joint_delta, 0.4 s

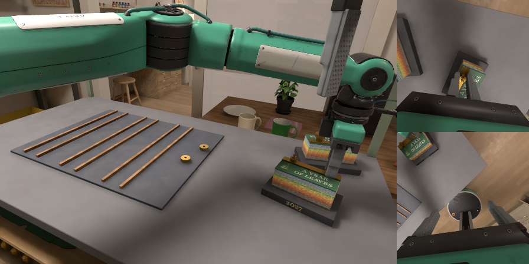R joints 119 27 -90 102 -63 97 -103, 498 -61 334, 0 0 -100, 0 -100 0, 110. L joints 95 12 -104 54 101 -83 -15, 760 94 95, -1 0 -100, -82 -57 1, 15. Torso joints 619. Base. Camera 269 -131 387, 48 76 -43, 86 -51 4

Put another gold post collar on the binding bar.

L499498500497500499499515 B500500500
